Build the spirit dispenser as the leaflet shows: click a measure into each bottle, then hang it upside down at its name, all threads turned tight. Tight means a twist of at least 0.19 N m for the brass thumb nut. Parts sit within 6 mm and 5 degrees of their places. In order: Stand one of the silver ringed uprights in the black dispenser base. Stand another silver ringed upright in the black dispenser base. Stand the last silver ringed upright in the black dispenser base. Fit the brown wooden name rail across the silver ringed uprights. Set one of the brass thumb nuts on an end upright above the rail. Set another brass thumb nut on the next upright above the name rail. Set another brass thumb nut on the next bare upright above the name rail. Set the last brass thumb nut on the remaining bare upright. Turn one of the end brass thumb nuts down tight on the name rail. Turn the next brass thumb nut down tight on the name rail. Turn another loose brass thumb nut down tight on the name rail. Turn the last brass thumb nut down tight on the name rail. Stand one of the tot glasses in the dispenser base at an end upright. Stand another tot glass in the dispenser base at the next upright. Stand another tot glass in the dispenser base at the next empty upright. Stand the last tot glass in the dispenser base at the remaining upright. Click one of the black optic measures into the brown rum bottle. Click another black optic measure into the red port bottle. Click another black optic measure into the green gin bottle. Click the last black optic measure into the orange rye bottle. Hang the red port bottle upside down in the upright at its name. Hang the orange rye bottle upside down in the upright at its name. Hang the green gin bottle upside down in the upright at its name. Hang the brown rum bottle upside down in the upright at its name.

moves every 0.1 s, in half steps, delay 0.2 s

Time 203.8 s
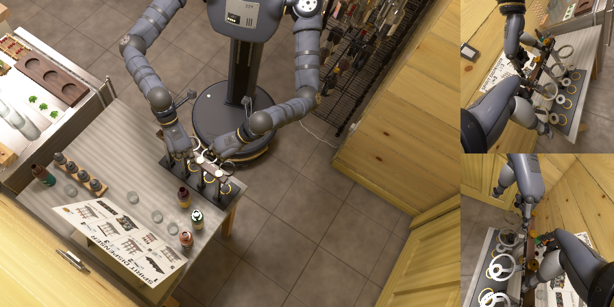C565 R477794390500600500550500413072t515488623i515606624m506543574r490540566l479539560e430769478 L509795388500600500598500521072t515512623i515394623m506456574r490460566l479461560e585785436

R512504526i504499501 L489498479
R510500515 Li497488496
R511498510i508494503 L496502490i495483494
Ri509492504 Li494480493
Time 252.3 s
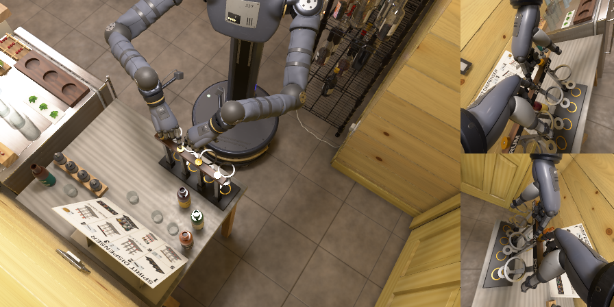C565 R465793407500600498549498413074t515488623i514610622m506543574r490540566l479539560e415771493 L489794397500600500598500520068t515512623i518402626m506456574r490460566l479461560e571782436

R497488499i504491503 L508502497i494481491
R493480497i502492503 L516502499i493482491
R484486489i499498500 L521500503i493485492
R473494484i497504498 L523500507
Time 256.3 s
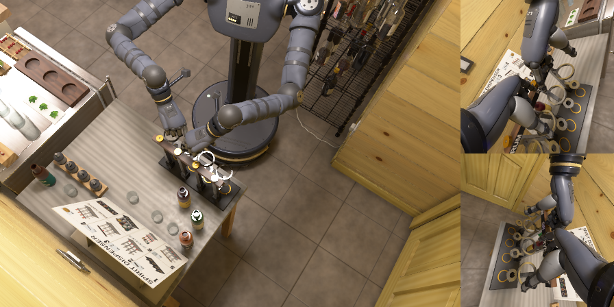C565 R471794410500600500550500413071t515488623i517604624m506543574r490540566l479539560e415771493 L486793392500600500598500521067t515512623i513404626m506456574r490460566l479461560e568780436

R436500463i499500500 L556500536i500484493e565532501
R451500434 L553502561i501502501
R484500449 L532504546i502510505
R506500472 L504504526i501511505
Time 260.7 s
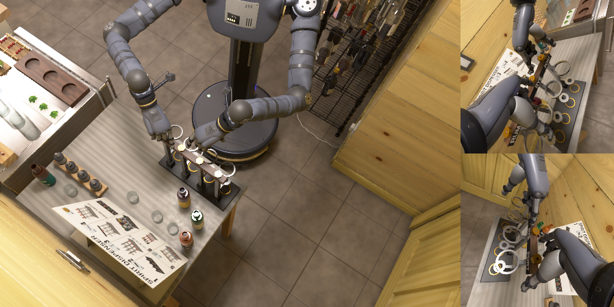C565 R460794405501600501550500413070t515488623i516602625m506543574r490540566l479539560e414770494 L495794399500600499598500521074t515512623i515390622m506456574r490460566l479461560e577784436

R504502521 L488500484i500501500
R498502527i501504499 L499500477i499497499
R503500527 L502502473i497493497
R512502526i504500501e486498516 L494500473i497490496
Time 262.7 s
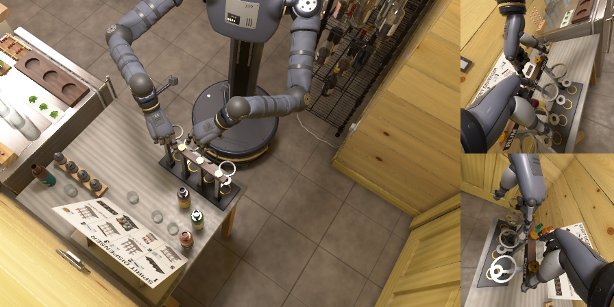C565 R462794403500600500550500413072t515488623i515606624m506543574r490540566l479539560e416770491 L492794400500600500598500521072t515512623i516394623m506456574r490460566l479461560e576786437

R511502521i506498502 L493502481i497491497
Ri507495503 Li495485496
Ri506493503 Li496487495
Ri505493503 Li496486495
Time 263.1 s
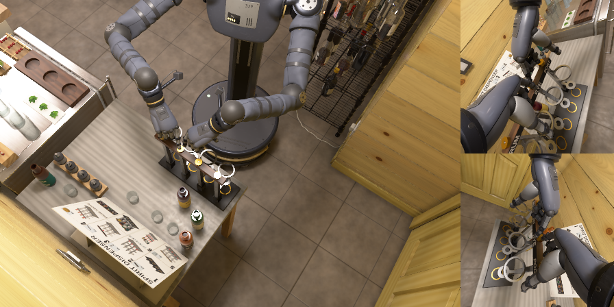C565 R465793407500600499549499413074t515488623i513610621m506543574r490540566l479539560e415771493 L489793397500600500598500520068t515512623i518402626m506456574r490460566l479461560e572782436

Ri505493503 Li495486494
Ri504493503
R497508499i504492503 L499502491i494487494
R497504499i503492503 L503502493i494488495
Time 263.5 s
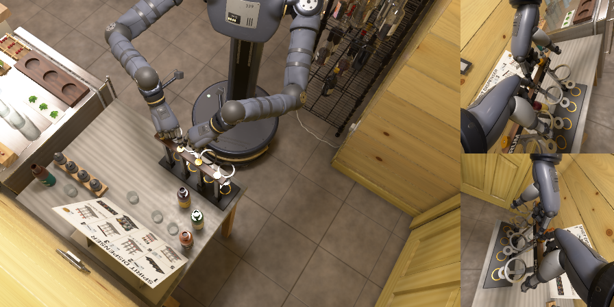C565 R465793407500600498549498413073t515488623i516608623m506543574r490540566l479539560e415771493 L489794397500600500598500519069t515512623i518400625m506456574r490460566l479461560e572782436

R497496499 L510502496i493491497
R496486498i501492503 L519502500i493494498
R491484494 L524500504i493497498
R484488489i498502499 L526498507i496500499
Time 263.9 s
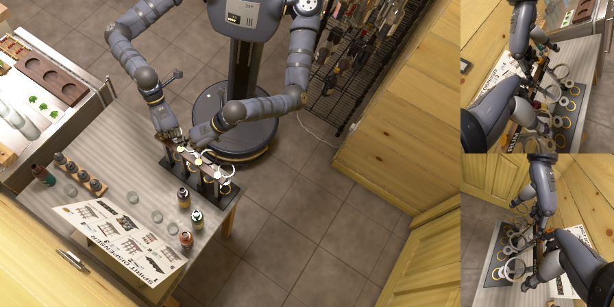C565 R465792408500600499550499413070t515488623i518603625m506543574r490540566l479539560e415770493 L491794398500600500598500520072t515512623i516395624m506456574r490460566l479461560e573783436

R478494488i498505498 L523486509i502501501
R476500489i498506498e497488499 L514470508i504501501
R480508491e497494502 L508466505i504501501
R487514494 L503472501
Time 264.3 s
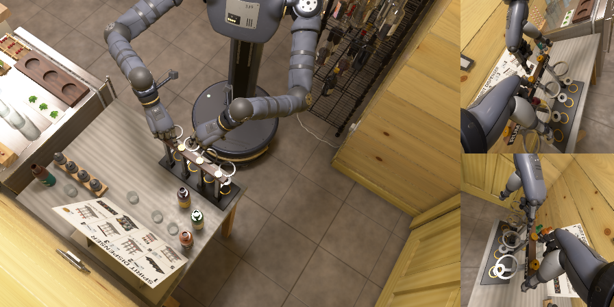C565 R461790405500600500550500413069t515488623i517601626m506543574r490540566l479539560e415769492 L496792399500600500598500521073t515512623i512393623m506456574r490460566l479461560e577785436

R495506496i499502499 L500482500i501500500
R499486498 L500492500
R500474500
R501472502
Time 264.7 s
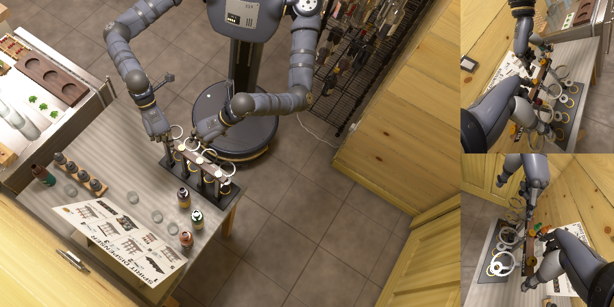C565 R459791404500600500550500413071t515488623i515605624m506543574r490540566l479539560e415768492 L496787399500600500598500521072t515512623i515395623m506456574r490460566l479461560e577782435

R501480502
hold
hold
hold
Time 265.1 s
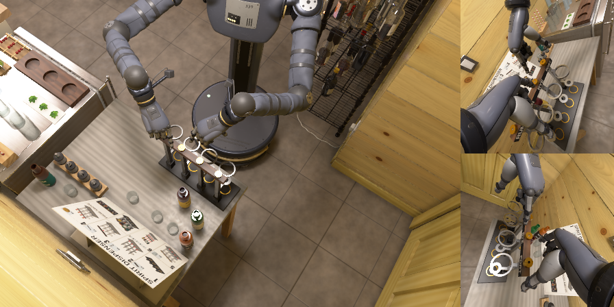C565 R459786404500600500550500413071t515488623i515603625m506543574r490540566l479539560e415766492 L496787399500600500598500521072t515512623i515395623m506456574r490460566l479461560e577782435

hold
hold
hold
hold
R497500499
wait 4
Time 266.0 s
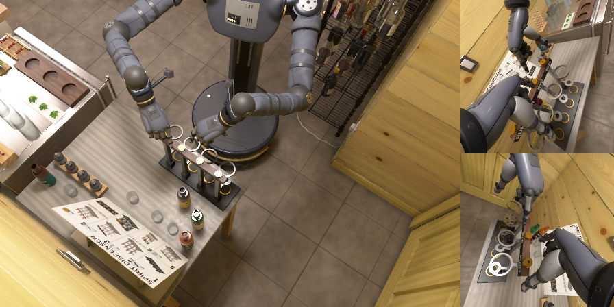C565 R458786404500600500550500413071t515488623i515603625m506543574r490540566l479539560e415766492 L496787399500600500598500521072t515512623i515395623m506456574r490460566l479461560e577782435

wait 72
R499506503 L501504497
R499512506 L503510493
R496522505 L505520492
R496528505 L503526493
R498528504 L502526496
R498520501 L502522499
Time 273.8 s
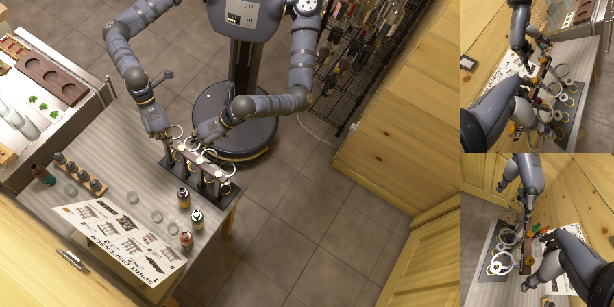C565 R458789405500600500550500413071t515488623i515603625m506543574r490540566l479539560e414767493 L497789398500600500598500521072t515512623i515395623m506456574r490460566l479461560e578783435

R500512500
L500502500
hold
hold
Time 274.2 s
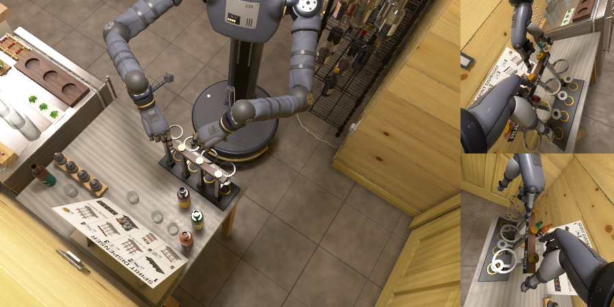C565 R458794405500600500550500413071t515488623i515603625m506543574r490540566l479539560e414770494 L497794398500600500598500521072t515512623i515395623m506456574r490460566l479461560e578785436

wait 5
R502502492 L498502511
R506506484 L494506520
R514506484 L487506517
R522506490 L478504510
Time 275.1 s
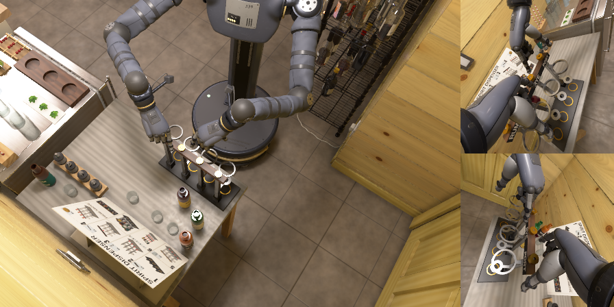C565 R458794404500600500550500413071t515488623i515603625m506543574r490540566l479539560e414770493 L496794399500600500598500521072t515512623i515395623m506456574r490460566l479461560e579785437

R529506508 L467500493
R529504524 L464498478
R519502526 L476496477
R512502523i504503500 L487498480i499493498
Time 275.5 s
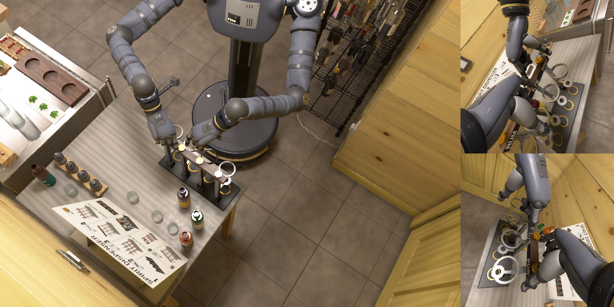C565 R463795403500600500550500413071t515488623i514603624m506543574r490540566l479539560e416770491 L491795399500600500598500521071t515512623i516397624m506456574r490460566l479461560e575785437

R511502514i506503500 L495502484i497487496
Ri508500501 Li497482495
R513498506499492498500i509498502 Li496479493
Ri510497502 Li496477492
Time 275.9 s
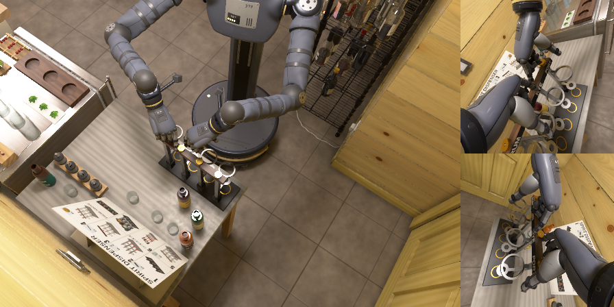C565 R463796407499600500547500412073t515488623i510608622m506543574r490540566l479539560e415771494 L488794397500600500598500519065t515512623i519408627m506456574r490460566l479461560e571782436

R513498506i511497503 Li494476491
Ri512496503 Li493477492
R515498509 L496502490i492478492
R517498513i514495503 L493502485
R521496518 L492502479i491479492
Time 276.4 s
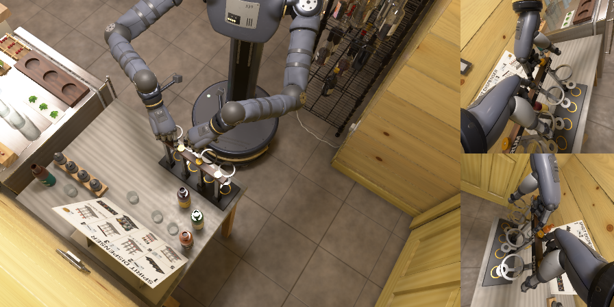C565 R463796406499600500546500411073t515488623i510608622m506543574r490540566l479539560e414771494 L489794397500600500598500519066t515512623i520406626m506456574r490460566l479461560e572783436

R521496525i516492504 L491502475i490478491
R521496525i517489506 L494504475i488476491
Ri517485507 Li486474491
Ri518482508 Li485473491
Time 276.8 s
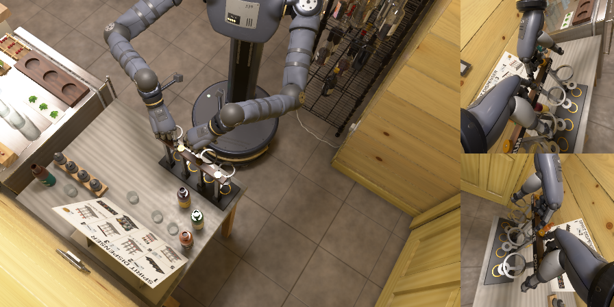C565 R463796408499600500544501410076t515488623i510614619m506543574r490540566l479539560e414772495 L488793396500600501599500517064t515512623i522411627m506456574r490460566l479461560e570781436

R523492514i519480509 L498504482i484472491
Ri519478509 Li482472490
Ri520478509 Li482473490
R520494513i520476508 L498504485i482472489
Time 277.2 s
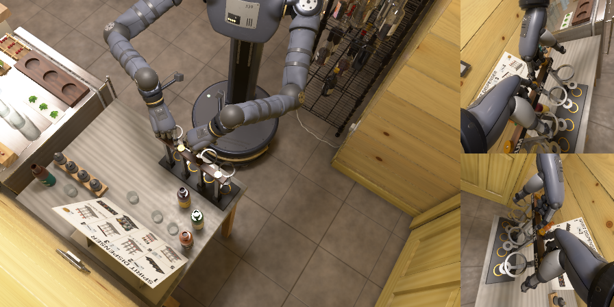C565 R463796409499600501543501410075t515488623i510613620m506543574r490540566l479539560e413772495 L488794395500600501599500516063t515512623i521413627m506456574r490460566l479461560e570781436

R501502497i499500500 L499500498i488484491
R494500487i491513497 L500500507i489490493
R493498481i490517496 L503500512i491492495
R490496478i493510497 L509500518i492494496
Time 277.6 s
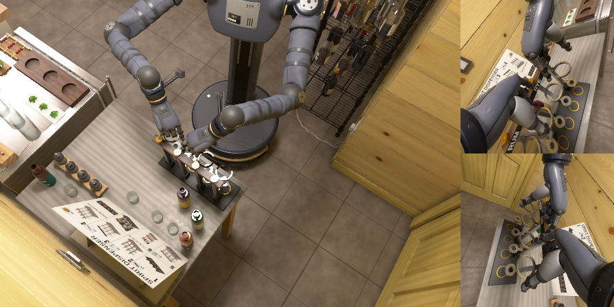C565 R466795410500600500549500413063t515488623i528589629m506543574r490540566l479539560e413772495 L489794394500600500598500520072t515512623i510396622m506456574r490460566l479461560e570781436

R485498481i495505498 L515500516i493496497
R478498483i495504498 L517498513i494497498
R473494487i494506497 L520498506i500503502
R474486488i493508497 L520490502i504504503
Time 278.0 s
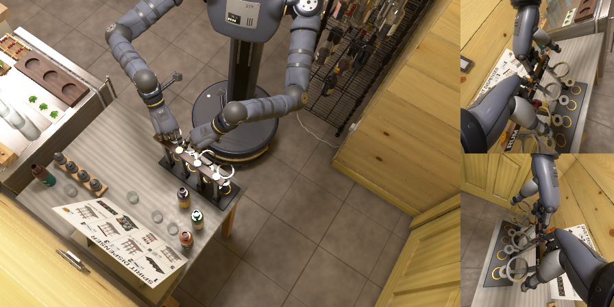C565 R464795407500600500551500414069t515488623i521601626m506543574r490540566l479539560e415771493 L491794397500600500598500521074t515512623i510390621m506456574r490460566l479461560e573784436

R484472494i495510496 L514474500i505504502
R494466499i499502500 L510466501
R498470501i501499501 L506470501
R501482502 L501480502i501499500
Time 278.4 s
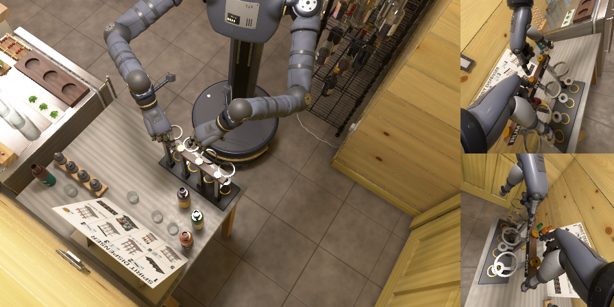C565 R459792404500600500550499414073t515488623i514607623m506543574r490540566l479539560e415769493 L495792398500600500598500521072t515512623i513394623m506456574r490460566l479461560e576784436

R498492501i501498501e497488499
hold
hold
hold
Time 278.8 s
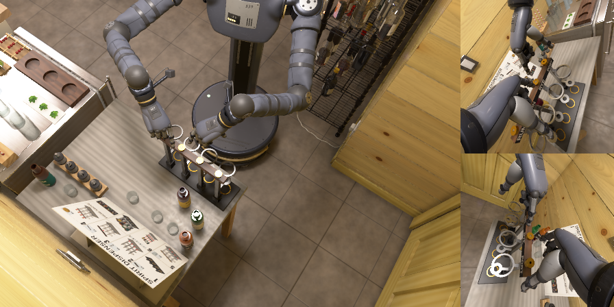C565 R459787405500600499550499414072t515488623i515606623m506543574r490540566l479539560e414767492 L495787398500600500598500521072t515512623i515394623m506456574r490460566l479461560e576781435

hold
hold
hold
R489500509 L489500509
R472498520 L475498521
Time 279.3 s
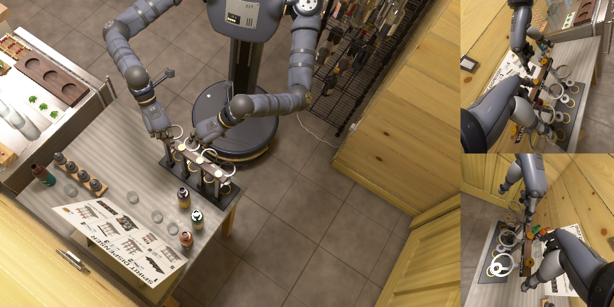C565 R459787405500600500550499413072t515488623i515606624m506543574r490540566l479539560e414766492 L495787398500600500598500521072t515512623i515394623m506456574r490460566l479461560e576781435

R448496538 L457498537
R432500550 L445498547
R436512548 L446512546
R450524537 L460526535
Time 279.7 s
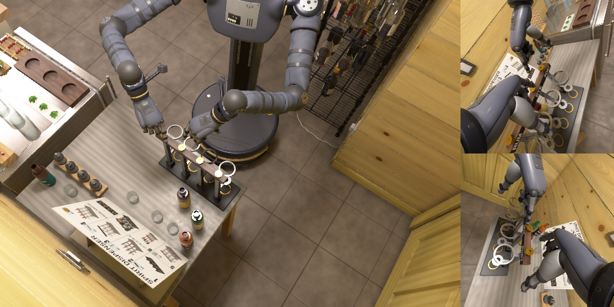C565 R451787410500600499550499413072t515488623i515606624m506543574r490540566l479539560e410767497 L489787404500600500598500521072t515512623i515394623m506456574r490460566l479461560e573782436

R472530520 L480532517
R493530507 L493528504
R500518500 L500516500
R500506500501500502500
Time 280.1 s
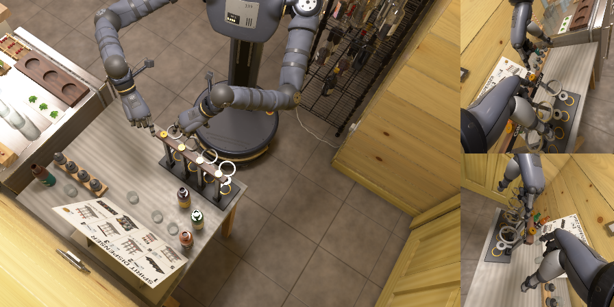C565 R442792417500600499550499413072t515488623i515606624m506543574r490540566l479539560e405769508 L481792410500600500598500521072t515512623i515394623m506456574r490460566l479461560e568784438

hold
hold
hold
hold
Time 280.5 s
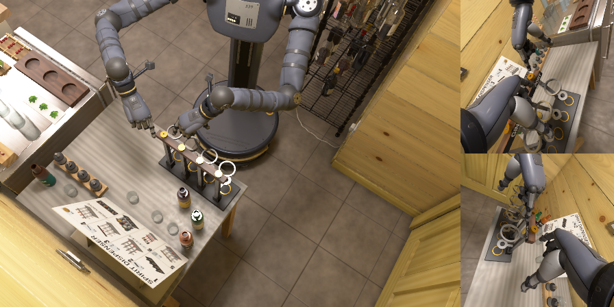C565 R442794417500600500550500414072t515488623i515606624m506543574r490540566l479539560e405770509 L481794410500600500598500521072t515512623i515394623m506456574r490460566l479461560e568786438

hold
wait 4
R525500487 L476500515
R544500477 L457500525
R534502490 L466500510
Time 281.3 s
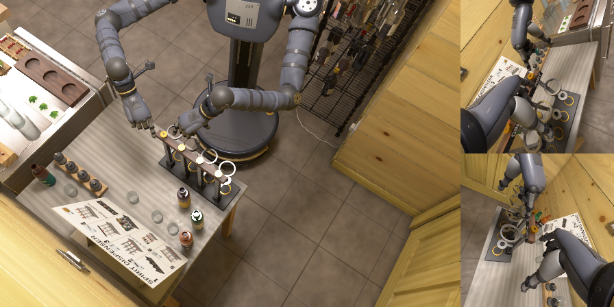C565 R442794417500600500550500413072t515488623i515606624m506543574r490540566l479539560e405770509 L481794410500600500598500521072t515512623i515394623m506456574r490460566l479461560e568786438

R513502513 L487500487
R502500525 L499500477
R499500529i503498501 L504502473i497497499
R507500526i505497502 L499502472i497494498
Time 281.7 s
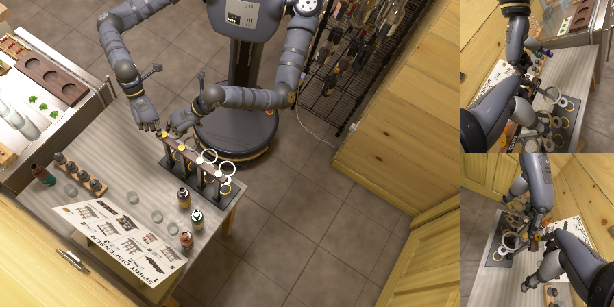C565 R448794416499600500550500413073t515488623i512608622m506543574r490540566l479539560e407770505 L475793411500600500598500520070t515512623i518398625m506456574r490460566l479461560e563784439

R518502521i507498502 L489500476i496492497
R529502515 L477500486i497488496
R533504507502496499500i508505499 L469500496i499486495
R531502504i505508498e502496492 L470498498i502488496e483480499
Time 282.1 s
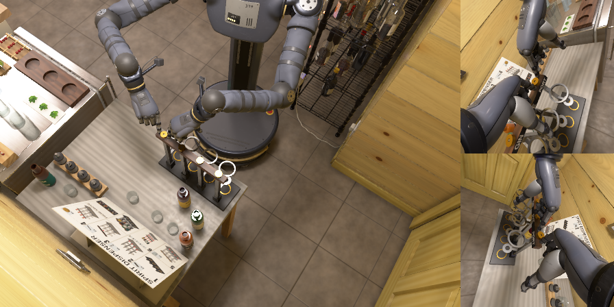C565 R449793421500600499549499413069t515488623i513599625m506543574r490540566l479539560e404770510 L474794406500600500598500521069t515512623i513401626m506456574r490460566l479461560e562782438

R523502509i503510497 L479498492i503492497e491476494
R490500525i499504499 L511500476i502500500e517480486
R462500529i497500500 L540498474i501505502
R444500486i496498500 L559498515
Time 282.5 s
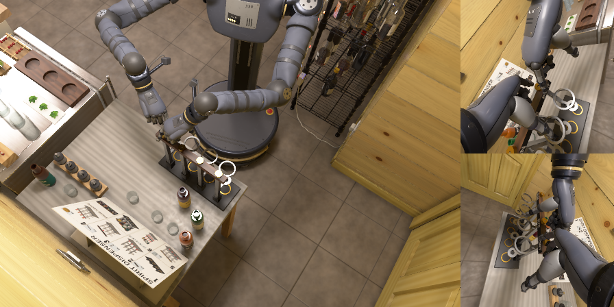C565 R454794423500600500550500413072t515488623i519607624m506543574r490540566l479539560e405770509 L469794404500600500598500521075t515512623i514389621m506456574r490460566l479461560e558778438

R445500440 L558500561i501501500
R488498436 L515502561
R530500457 L473502539
R531500490 L466500514
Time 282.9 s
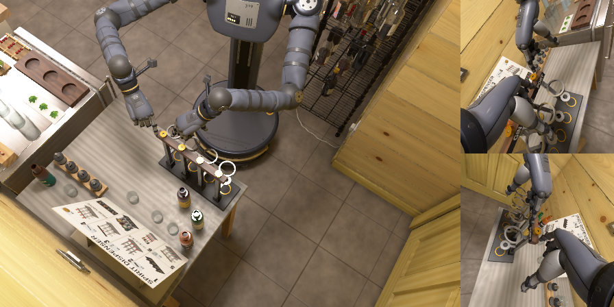C565 R443794418500600500550500413072t515488623i515605624m506543574r490540566l479539560e404770510 L480794410500600499598500521071t515512623i515398625m506456574r490460566l479461560e569782436

R512500516 L482498490
R500500526 L499500479
R500500526 L506500475i499493498
R509500525i503496502 L498500475i498491497
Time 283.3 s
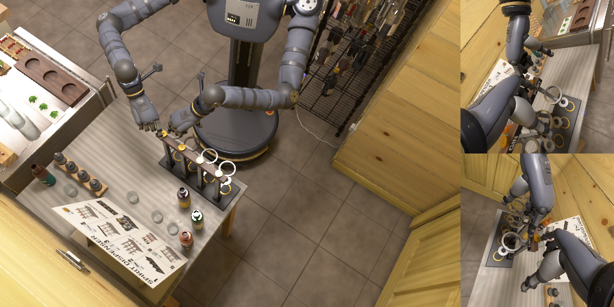C565 R448794416500600500550500413073t515488623i513609622m506543574r490540566l479539560e406770505 L474794411500600500598500521069t515512623i516401626m506456574r490460566l479461560e565781437

R516500525i505495503 L488498481i498490496
R527498521i507496503 L479496492i499490496
R538500511i508498502 L476496499i501492497
R544500510i509500501 L478498500
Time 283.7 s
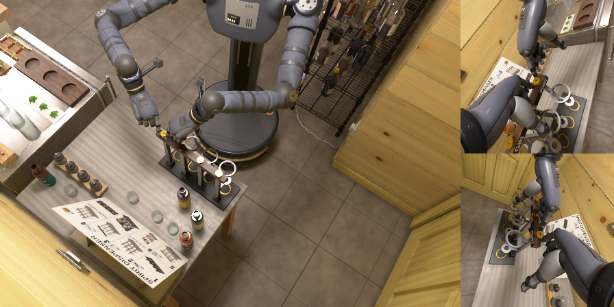C565 R448794420500600499548500412071t515488623i510605623m506543574r490540566l479539560e404770510 L473794406500600500598500521071t515512623i514397624m506456574r490460566l479461560e564779437

R536500512i508507498 L487498491
R500500522i502506498 L514500474i502499500
R460502526i497504499 L538500474i501503501
R438500488i496502499 L553500516i500503501
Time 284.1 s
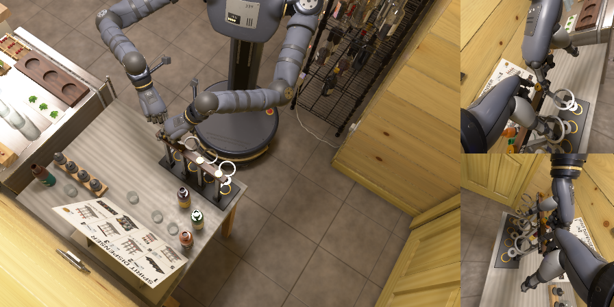C565 R455794423500600500550500413070t515488623i520603625m506543574r490540566l479539560e405771509 L470794404500600500598500521074t515512623i515391622m506456574r490460566l479461560e559777437

R444498441i497500500e511490469 L554500563i499503501
R491498437 L518500562
R533500458i499502499 L475502539
R531502490 L467502512
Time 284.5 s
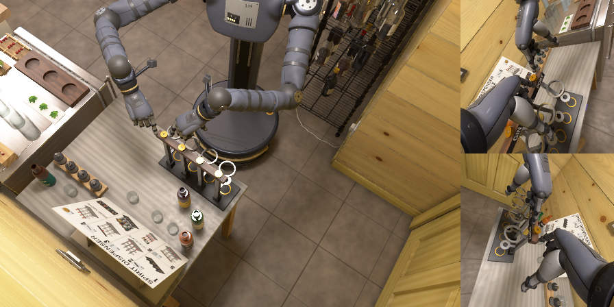C565 R443794418500600500550500413071t515488623i516604624m506543574r490540566l479539560e404770510 L480794410500600499598500521073t515512623i515394623m506456574r490460566l479461560e569782437

R510500515 L481498488
R500498526 L496498479i500499500
R501498528 L506500475
R509500525i505497502 L500502474i498492497
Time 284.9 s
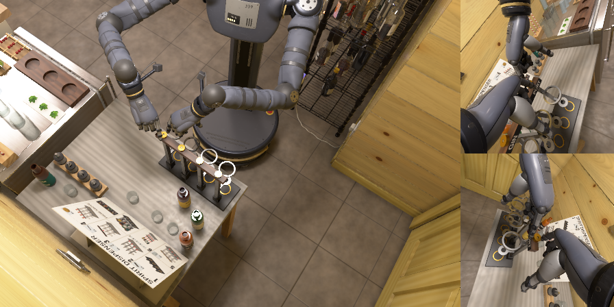C565 R447794416500600500549500413073t515488623i512609622m506543574r490540566l479539560e406770506 L474794411500600500598500520070t515512623i517399625m506456574r490460566l479461560e565782437

R518500521i506498502 L488500477i498491496
R529502515i507500501 L477500486i498488496
R533504507i508504499 L469500496i500486495
R532502506i505508498 L472498497i502487495
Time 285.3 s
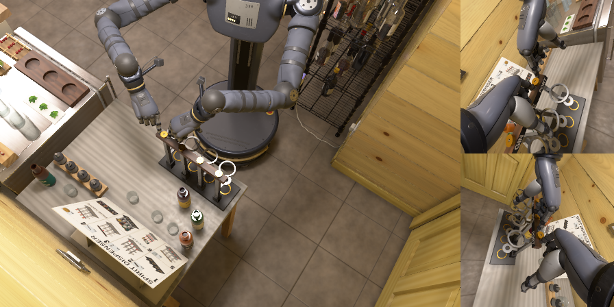C565 R449793421500600499549500413069t515488623i512599625m506543574r490540566l479539560e404770510 L474794406500600500598500521068t515512623i514402626m506456574r490460566l479461560e564780437

R524498511i503510497 L480498494i503489496
R492498524i498506498 L508498479i502496499
R461500527i497502499 L537498476i501502501
R444500486i497500500 L557500516i500506502
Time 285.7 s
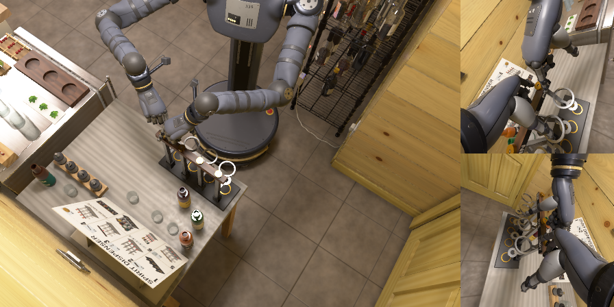C565 R454794423500600500550500413072t515488623i519605624m506543574r490540566l479539560e405770509 L469794404500600500598500521075t515512623i515389622m506456574r490460566l479461560e559777437

R445500440i498499500 L558502561i500505502
R490498435 L517502560
R531500459 L474500538
R530500491 L467498512
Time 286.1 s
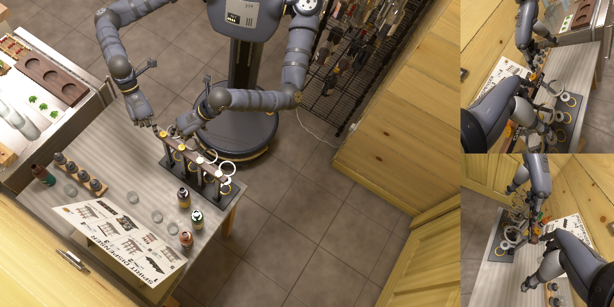C565 R443794418500600500550500413072t515488623i516605624m506543574r490540566l479539560e404770510 L480794410500600499598500521073t515512623i515394623m506456574r490460566l479461560e568782437

R511500517 L482498490
R500500526 L497500481
R501500528 L506502475
R509500525i504496502 L498502475i499494498
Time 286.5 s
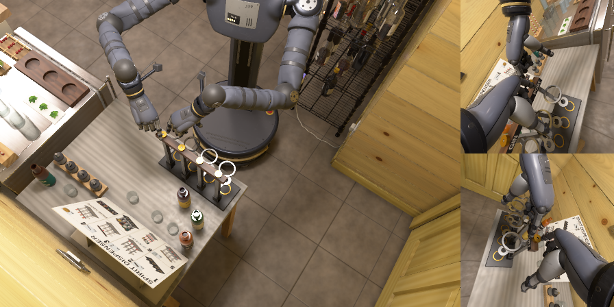C565 R448794416500600500550500413073t515488623i513609622m506543574r490540566l479539560e407770505 L475793411500600500598500521070t515512623i516399625m506456574r490460566l479461560e565782437

R517500523i506496503 L486500478i498492497
R528500518 L476500489i499491497
R534502509i508502500 L473500498i500489496
R537502505i507506499e504496491 L473498498i503492497
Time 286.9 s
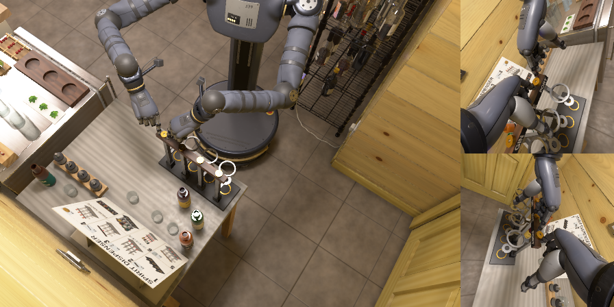C565 R448794421500600499548500412069t515488623i511601625m506543574r490540566l479539560e404770510 L474794406500600500598500521070t515512623i513399625m506456574r490460566l479461560e564780437

R527500509i505510497 L480498494
R494500525i501508497 L509498477i503497499
R461500527i497504499 L539500473i501500500
R442498487i496503499 L559500515i500501500
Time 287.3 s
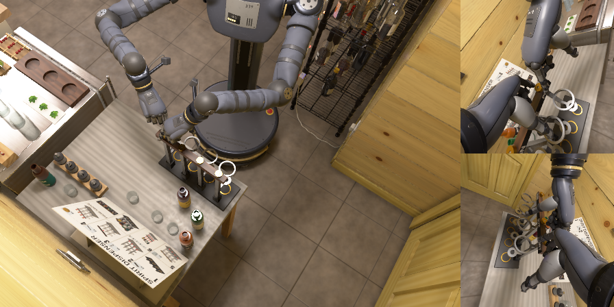C565 R454794423500600500550500413070t515488623i519603625m506543574r490540566l479539560e405770509 L469794404500600500598500521073t515512623i515393623m506456574r490460566l479461560e559777438

R442500442 L561500558e567538498
R466500450 L540502548
R490500480 L515502516
hold
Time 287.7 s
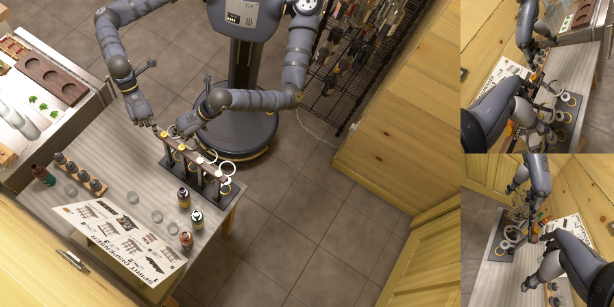C565 R442794418500600500550500413072t515488623i516606624m506543574r490540566l479539560e404770510 L481794409500600499598501521071t515512623i516398625m506456574r490460566l479461560e569782437

hold
hold
R503500501
hold
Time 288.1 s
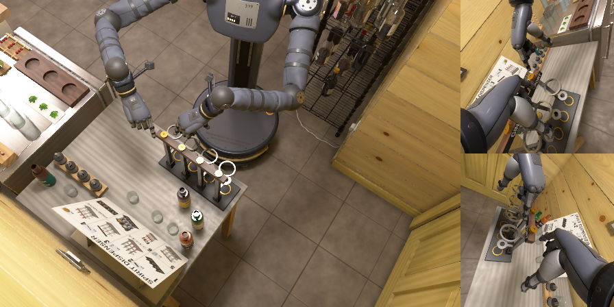C565 R441794417500600500550500413072t515488623i516606624m506543574r490540566l479539560e405769509 L481794410500600500598500521070t515512623i516398625m506456574r490460566l479461560e571783437

L502500499
hold
hold
hold
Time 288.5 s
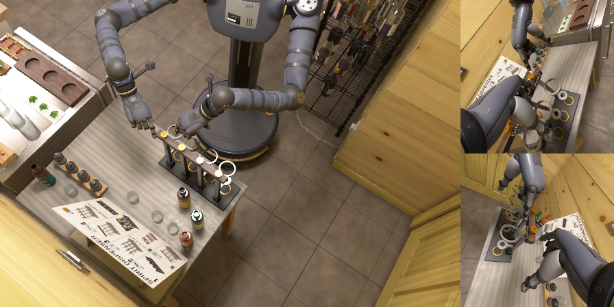C565 R442794417500600500550500413072t515488623i516606624m506543574r490540566l479539560e405769509 L481794410500600500598500521070t515512623i516398625m506456574r490460566l479461560e571783437

hold
R524500485 L478500514
R543500475 L457500525
R535500492 L464498511
